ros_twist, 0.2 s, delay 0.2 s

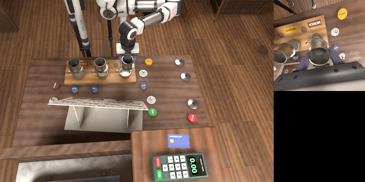R 559 -48 173, 2 1 -100, 42 91 1, 60. Base. Camera 1060 -339 973, -36 28 -89, 49 87 7

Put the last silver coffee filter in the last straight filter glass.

twist: {linear: {x: -0.002, y: -0.002, z: -0.005}, angular: {x: 0.00, y: 0.00, z: 0.00}}
gripper: {position: 0.055}
cmd_vel: {linear: {x: 0.000, y: 0.000}, angular: {z: 0.00}}
